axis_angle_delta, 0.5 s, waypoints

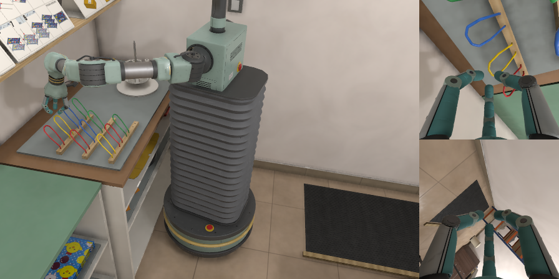R -90 -395 471, -62 -54 -57, -38 -42 82, 22, tips 0 -19 146, 16 10 147, -16 10 147. L 605 410 925, 25 5 -97, -95 -20 -26, 23, tips 0 20 146, 17 -10 147, -17 -10 146. Base. Camera -494 1366 1781, 29 -75 -60, -92 -39 5

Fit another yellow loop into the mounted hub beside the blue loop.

right rotation: 1.00 0.08 0.03 0.1; gripper: 2.2; thumb: 0.0 0.0 0.0; index: 0.1 0.0 0.0; middle: -0.1 0.0 0.0
left position: 0.9 0.4 -3.2; rotation: -0.07 0.12 0.99 0.5; gripper: 2.3; thumb: 0.0 0.0 0.0; index: 0.0 0.0 0.0; middle: 0.0 0.0 0.0
base: 0.0 0.0 0.0
